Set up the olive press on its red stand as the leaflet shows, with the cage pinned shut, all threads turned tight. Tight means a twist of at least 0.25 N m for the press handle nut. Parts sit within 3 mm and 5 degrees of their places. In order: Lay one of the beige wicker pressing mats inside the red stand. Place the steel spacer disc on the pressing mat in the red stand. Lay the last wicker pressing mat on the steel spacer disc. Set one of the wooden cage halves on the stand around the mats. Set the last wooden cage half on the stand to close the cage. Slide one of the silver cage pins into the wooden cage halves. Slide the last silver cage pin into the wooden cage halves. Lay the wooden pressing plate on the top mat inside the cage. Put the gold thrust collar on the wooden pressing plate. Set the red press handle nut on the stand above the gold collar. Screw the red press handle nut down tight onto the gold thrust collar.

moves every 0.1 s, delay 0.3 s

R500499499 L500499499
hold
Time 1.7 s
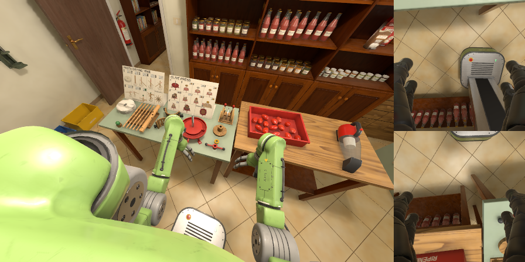C553 R569668314500600500407500538126t518426647i518574647m482574647r482426647e553622240 L475669338500600500593500462126t518574647i518426647m482426647r482574647e459626266 E522554

Re500499500 Le500506502
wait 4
B501500500
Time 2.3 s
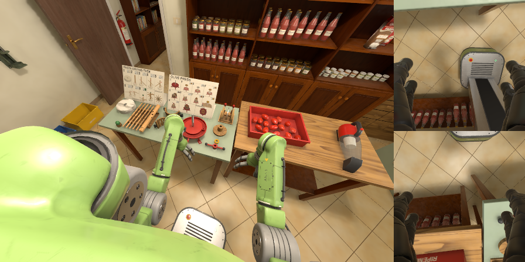C553 R569668314500600500407500538126t518426647i518574647m482574647r482426647e553620240 L475667338500600500593500462126t518574647i518426647m482426647r482574647e459626266 E522554

B508502500
B518504500
R500501502 L500501502 B529507500
B539509500
B546511499
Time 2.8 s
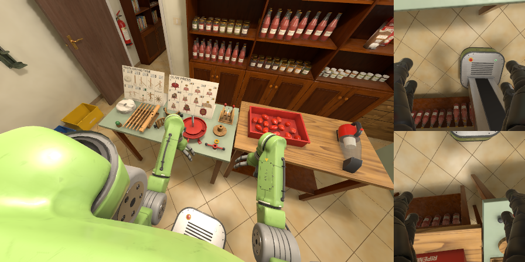C553 R569667315500600500407500538126t518426647i518574647m482574647r482426647e553621244 L475667339500600500593500462126t518574647i518426647m482426647r482574647e459626269 E522554

B550512499
B550512499
B549511500
B544510500
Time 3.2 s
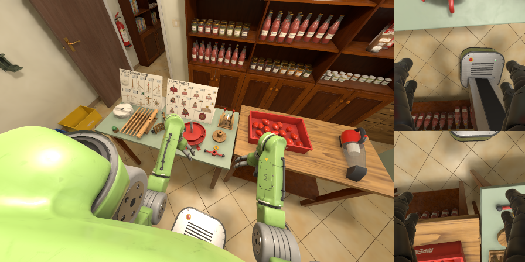C553 R569668315500600500407500538126t518426647i518574647m482574647r482426647e553621244 L475668339500600500593500462126t518574647i518426647m482426647r482574647e459626269 E522554

B537508500
B528506499
B518504500
hold
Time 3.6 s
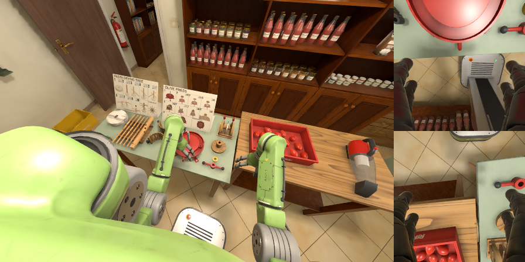C553 R569668313500600499407500538126t518426647i518574647m482574647r482426647e553620240 L475668337500600500593500462126t518574647i518426647m482426647r482574647e459626266 E522554

hold
hold
hold
hold
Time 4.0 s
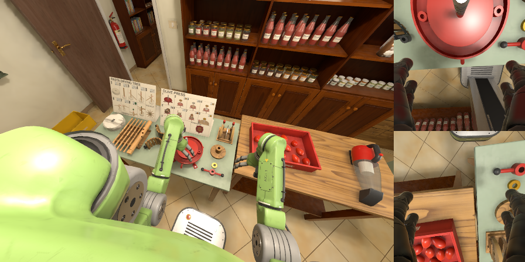C554 R569668313500600499407500538126t518426647i518574647m482574647r482426647e552620238 L475668337500600500593500462126t518574647i518426647m482426647r482574647e458626263 E522553

hold
hold
hold
hold
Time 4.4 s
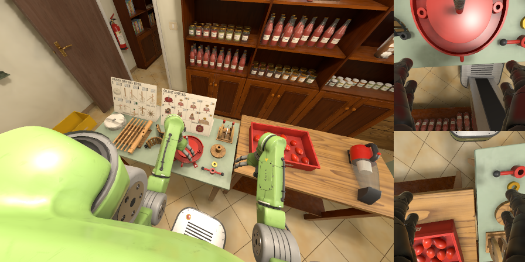C553 R569668315500600500407500538126t518426647i518574647m482574647r482426647e553621241 L475668339500600500593500462126t518574647i518426647m482426647r482574647e459626267 E522554

hold
Rt500503500i500497500m500497500r500503500 L503497508501500500500t500497500i500504500m500504500r500496500
Rt500509500i500491500m500491500r500509500 L508496521503499499500t500491500i500509500m500509500r500491500e504497517
Rt500512500i500488500m500488500r500512500 L515494534505499498500t500488500i500512500m500512500r500488500e507496525
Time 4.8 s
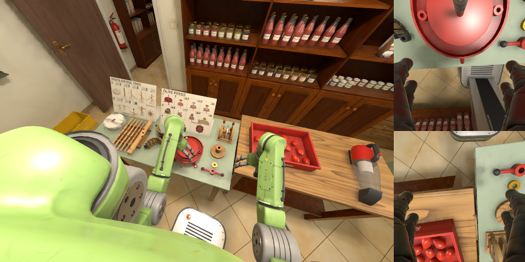C553 R569668314500600500407500538126t518426647i518574647m482574647r482426647e553621240 L475668338500600500593500462126t518574647i518426647m482426647r482574647e459626266 E522554

Rt500510500i500489500m500489500r500511500 L522493543507499498500t500490500i500511500m500511500r500489500e509498531
Rt500507500i500489500m500489500r500511500e500500500 L531494548509498497500t500493500i500511500m500511500r500489500e513501536
Rt500505500i500489500m500489500r500511500 L539496549510498497500t500494500i500511500m500511500r500489500
Rt500505500i500489500m500489500r500511500 L545499544511498497500t500495500i500511500m500511500r500489500
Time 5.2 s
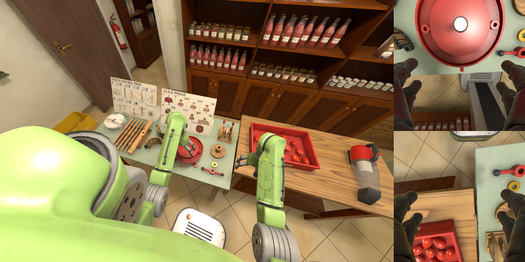C553 R569668314500600500407500538110t518437647i518563647m482563647r482437647e553621241 L480666350502600505593500463110t518563647i518437647m482437647r482563647e462625277 E522554

Rt500506500i500489500m500489500r500511500 L551502539511498496500t500494500i500511500m500511500r500489500
Rt500507500i500489500m500489500r500511500 L556505532511498495500t500493500i500511500m500511500r500489500
Rt500508500i500489500m500489500r500511500 L560508527511498496500t500492500i500511500m500511500r500489500
Rt500509500i500489500m500489500r500511500 L562511523511498496500t500491500i500512500m500512500r500488500
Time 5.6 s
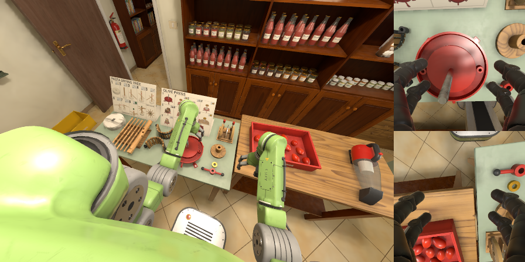C553 R569667314500600500407500538089t518444647i518550647m482550647r482450647e553619240 L497665370505598518594502466089t518555647i518450647m482450647r482550647e470624291 E522554

Rt500509500i500488500m500488500r500512500 L561511521511498495500t500491500i500512500m500512500r500488500
Rt500509500i500488500m500488500r500512500 L554510518510498496500t500491500i500512500m500512500r500488500
Rt500510500i500494500m500494500r500506500 L544510515508499496500t500491500i500512500m500512500r500487500
Rt500512499i500494499m500494499r500506499 L529512511506500497500t500488500i500506500m500506500r500494500
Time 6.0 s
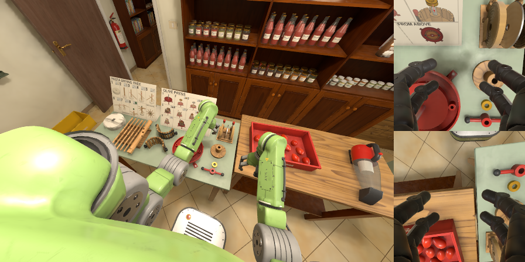C553 R569667314500600500407500538065t518455647i518537647m482537647r482463647e553619240 L523669383509595531595501470065t518545647i518464647m482464647r482536647e480623299 E522554

Rt500512499 L514512508t500488500i500506500m500506500r500494500
Rt500504499i500491498m500491498r500509498 L505508504t500487500
Rt500513496i500476492m500476492r500524492 Lt500492498i500515496m500515496r500485496
Rt500503501i500500501m500500501r500500501 Lt500498500i500501500m500501500r500499500
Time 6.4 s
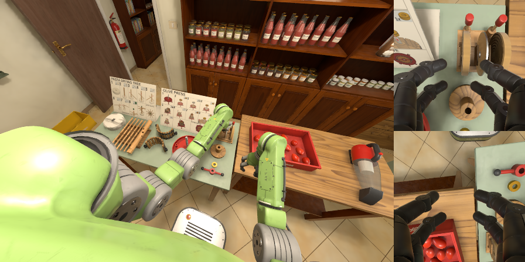C553 R569667314500600500407500538043t518468647i518527647m482527647r482473647e552619240 L540674390511591540596501471041t518532647i518475647m482475647r482524647e487621303 E522554

Rt500509498i500493498m500493498r500507498 Lt500499500
Rt500497502i500513504m500513504r500487504
hold
Ri500509502m500509502r500491502 L499499499t500499500i500499500m500499500
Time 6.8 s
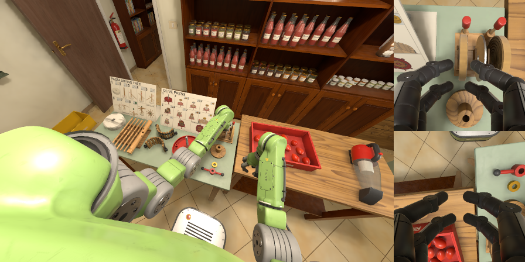C553 R569667314500600500407500538022t518477645i518515644m482515644r482485644e553619240 L541675391512591540596500471024t518523646i518483646m482483646r482517646e487621303 E522554

R499499499
hold
L499499498
hold
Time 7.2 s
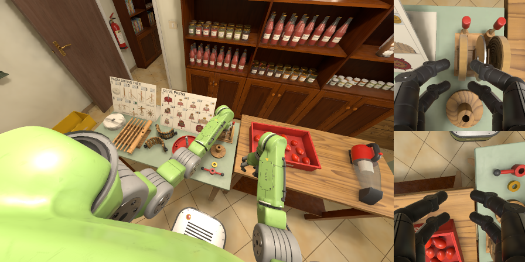C553 R569667314500600500407500538032t518476646i518524647m482524647r482476647e552619240 L540675391512591541596500471027t518522647i518479647m482479647r482521647e487621303 E522554

hold
L503507501
L506515503500499499500
L506518504
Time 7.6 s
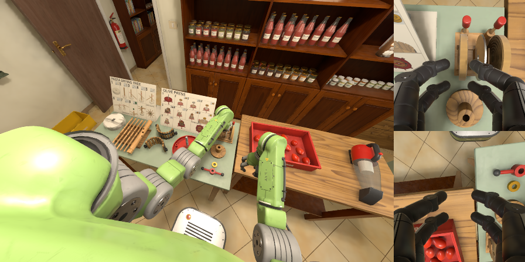C553 R569667314500600500407500538033t518475647i518525647m482525647r482475647e553619240 L540675390512591541596500471027t518521647i518479647m482479647r482521647e487621302 E522554

L504517505t500497500i500503500m500503500r500497500
L502516505t500495500i500505500m500505500r500494500
L501513505t500495500i500505500m500505500
L500507502t500495500i500505500m500505500r500494500
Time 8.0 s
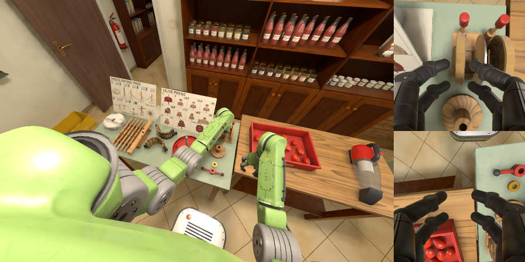C553 R569667314500600500407500538033t518475647i518525647m482525647r482475647e552619240 L543683392512591540596500472026t518521647i518479647m482479647r482521647e489620305 E522554

Lt500495500i500505500m500505500r500494500
Lt500495500i500505500m500505500r500494500
Lt500497499i500505498m500505498r500495498
Lt500492496i500514494m500514494r500486494
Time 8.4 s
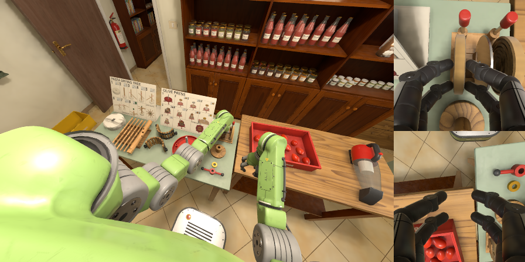C553 R569667314500600500407500538033t518475647i518525647m482525647r482475647e552619240 L543687394512591540596500472014t518515647i518485647m482484647r482514647e490620306 E522554

Lt500486493i500522489m500523489r500478489
Lt500484492i500524488m500525488r500476487
Lm500523489
Li500521490
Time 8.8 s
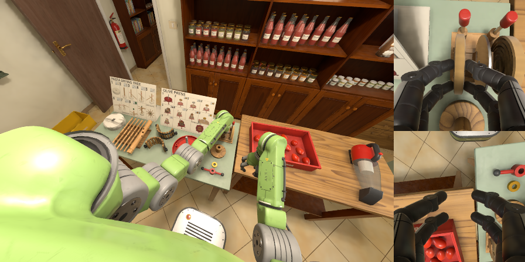C553 R569667314500600500407500538033t518475647i518525647m482525647r482475647e552619240 L543687394512591541596500472009t518512646i518487646m482487646r482512647e490620306 E522554

Lm500522489
R501499499 L500497499
R509496498500503500500 L500488500
R518493498500506500500 L499476499
R526490497500508500500 L498466498501501501500
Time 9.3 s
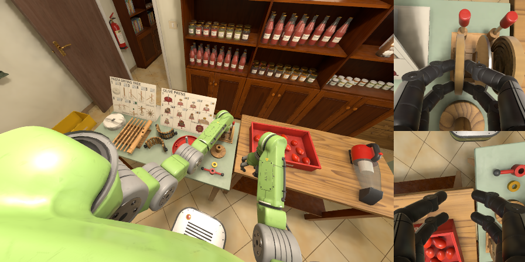C553 R569667314500600500407500538033t518475647i518525647m482525647r482475647e553619240 L543687394512591541596500472007t518512645i518488646m482488646r482511646e490620306 E522554

R531489496500510500500 L496460495503501503500
R528491497501508499500 L485460486509504509500
R519493498501506499500 L473465475515508516500
R508496498 L464469467520509522500
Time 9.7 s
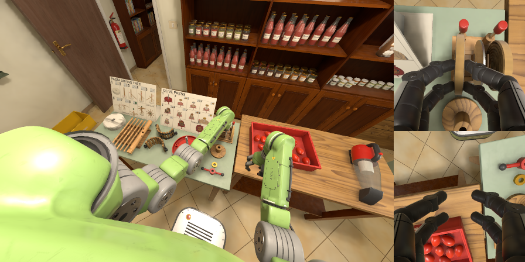C553 R578664313499600500411500546033t518475647i518525647m482525647r482475647e555618242 L543675394512590542596501471007t518512645i518488646m482488646r482511646e489619304 E522554

R502497498 L458470463523509527500
L456471461523508531500
L456473461522507533500
L457478463520504534500
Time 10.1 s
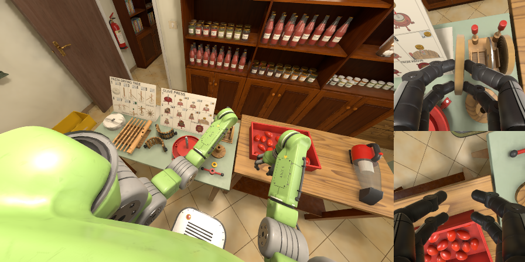C553 R585661313500600500415499553033t518475647i518525647m482525647r482475647e556617243 L530660383496578562588532464007t518512645i518488646m482488646r482511646e480628285 E522554

L457485463519502535500
R499500500 L457497463518500536500
L457509464517498535500
L461516467515496532500
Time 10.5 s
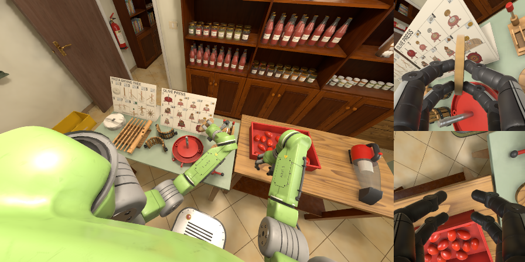C553 R586661313500600500415500553033t518475647i518525647m482525647r482475647e557617243 L512648368473548584557578474007t518512645i518488646m482488646r482511646e466634268 E522554

L467519472512495528500
L478518482508496519500
L489516491504497510500
L496510496
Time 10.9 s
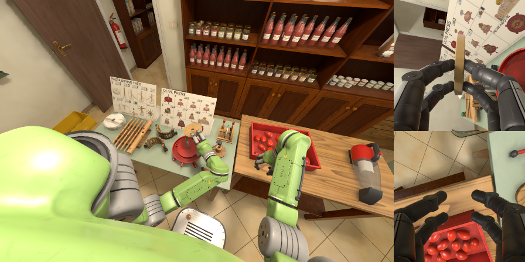C553 R586661313500600501415500553033t518475647i518525647m482525647r482475647e557617243 L494652353456510589513599495007t518512645i518488646m482488646r482511646e453638260 E522554

L499504498
L499501498
hold
hold
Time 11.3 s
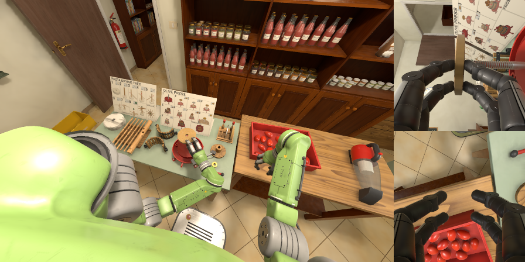C553 R586661313500600500415500553033t518475647i518525647m482525647r482475647e557617243 L489657349452499588500600501007t518511645i518488646m482488646r482511646e453639260 E522554

hold
hold
L498504502502501501500
L497508504503501501500
